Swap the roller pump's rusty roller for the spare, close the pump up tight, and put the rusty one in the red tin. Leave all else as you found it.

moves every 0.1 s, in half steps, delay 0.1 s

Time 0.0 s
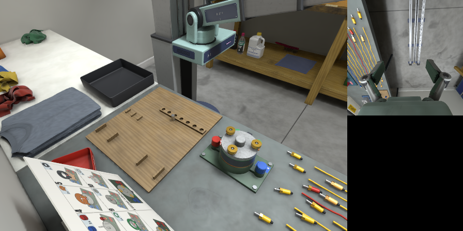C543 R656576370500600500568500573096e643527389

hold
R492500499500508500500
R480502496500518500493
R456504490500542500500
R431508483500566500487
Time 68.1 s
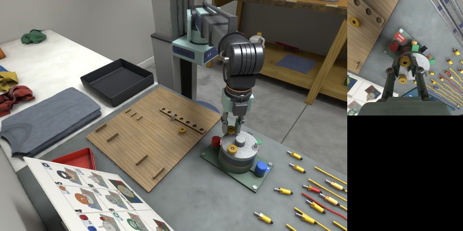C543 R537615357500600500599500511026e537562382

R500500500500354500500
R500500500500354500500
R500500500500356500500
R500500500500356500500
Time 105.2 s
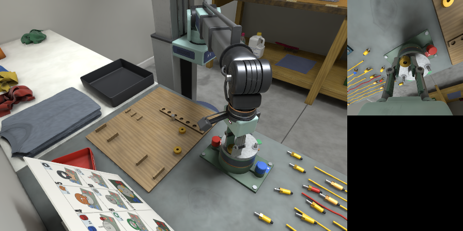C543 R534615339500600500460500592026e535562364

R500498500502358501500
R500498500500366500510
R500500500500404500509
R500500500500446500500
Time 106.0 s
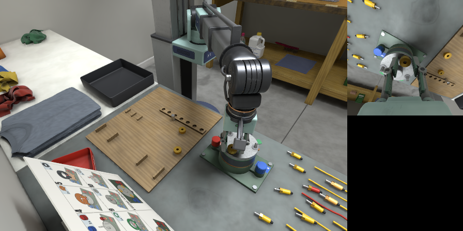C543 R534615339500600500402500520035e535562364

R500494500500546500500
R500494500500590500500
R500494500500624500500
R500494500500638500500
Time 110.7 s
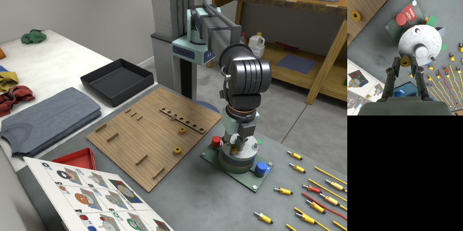C543 R534615339500600500594500534026e534562364

R500500500500358500500
R500500500500358500500
R500500500500358500500
R500500500500358500500
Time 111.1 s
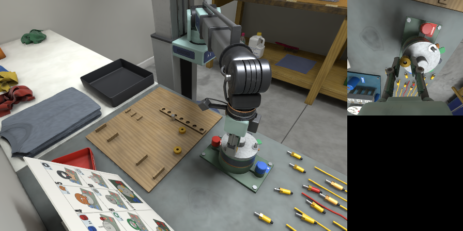C543 R534615339500600500539500592026e534562364

R500500500500358500500
R500500500500356500500
R500500500500356500500
R500500500500356500500
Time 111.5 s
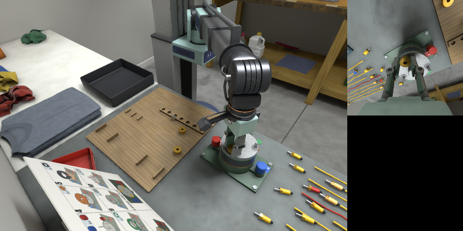C543 R534615339500600500459500591026e534562364

R500500500500358500500
R500500500500366500510
R500500500500404500509
R500500500500446500500
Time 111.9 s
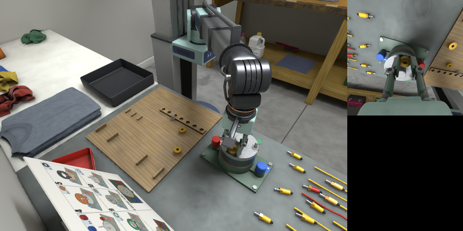C543 R534615339500600500406500535026e534562364

hold
hold
R500498500
R500494500500508500500
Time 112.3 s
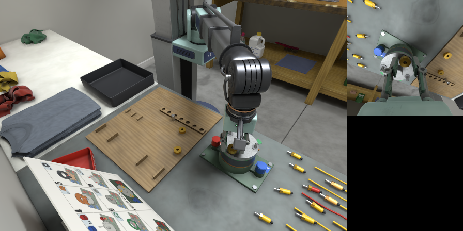C543 R534615339500600500402500520035e534562364

R500494500500546500500
R500494500500590500500
R500494500500624500500
R500494500500638500500
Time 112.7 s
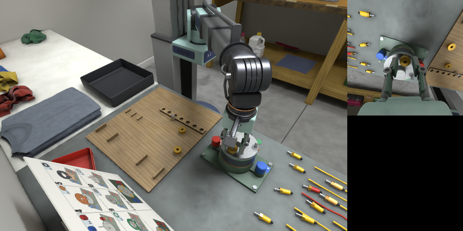C543 R534614339500600500418500557035e534561364

R500494500500642500500
R500494500500642500500
R500494500500642500500
R500494500500642500500
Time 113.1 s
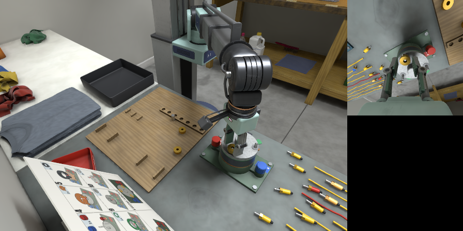C543 R534613339500600500485500599035e534560364

R500496500500642500500
R500498500500642500500
R500500500500642500500
R500500500500642500500
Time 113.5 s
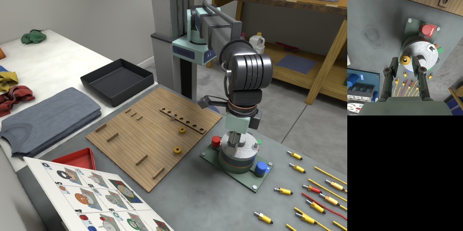C543 R534612339500600500554500584035e534560364

R500500500500642500500
R500500500500642500500
R500500500500642500500
R500500500500644500500
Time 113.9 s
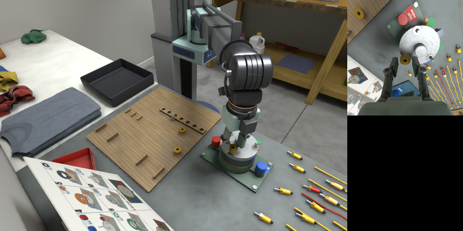C543 R534612339500600500600500508035e534560364

R500500500500644500500
R500500500500642500500
R500500500500642500500
R500500500500642500500
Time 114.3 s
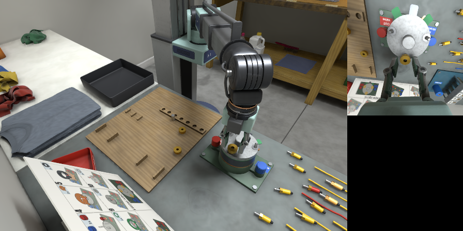C543 R534612339500600500580500440035e534560364

R500500500500642500500
R500502500500634500500
R500510500500596500500
R500518500500554500500
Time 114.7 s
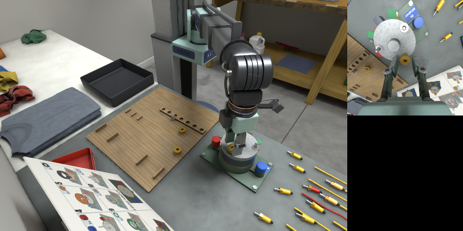C543 R534613339500600500507500400035e534560363

R500516500
hold
hold
R500502500500498500483
